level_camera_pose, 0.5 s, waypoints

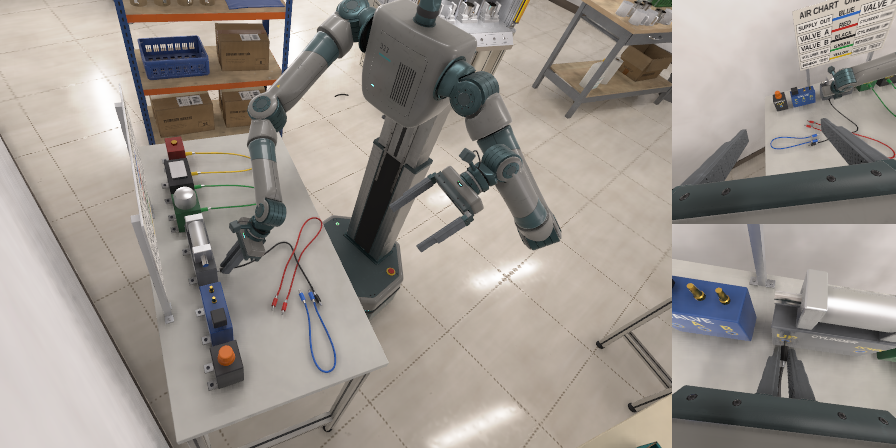R -164 1098 690, -48 86 -20, -38 0 92, 13. L 296 726 619, -73 60 -34, -35 11 93, 128. Base. Camera 1153, 13 76 63, 99 -16 0
R459775423452586480462500592013 L574681405427560466465511593128 B500500500

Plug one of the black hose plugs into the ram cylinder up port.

R456774421451585479462500592006 L574682405427560466465510593128
